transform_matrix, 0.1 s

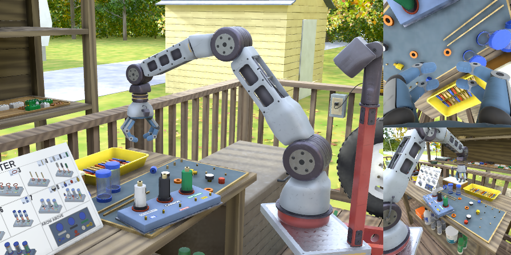R 789 -403 204, 0 0 -100, 97 24 0, 34, tips 18 -26 131, 18 24 131, -18 24 131, -18 -24 131. Base. Camera 914 1265 670, -18 -95 -24, -98 18 1
matrix: -0.237 0.972 0.004 0.789 0.972 0.237 0.003 -0.403 0.003 0.004 -1.000 0.204; gripper: 0.034; thumb: 0.018 -0.026 0.131; index: 0.018 0.024 0.131; middle: -0.018 0.024 0.131; ring: -0.018 -0.024 0.131
base: 0.000 0.000 0.000

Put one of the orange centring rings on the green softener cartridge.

matrix: -0.231 0.973 0.004 0.789 0.973 0.231 -0.002 -0.405 -0.003 0.003 -1.000 0.155; thumb: 0.018 -0.024 0.131; index: 0.018 0.023 0.131; middle: -0.018 0.023 0.131; ring: -0.018 -0.023 0.131
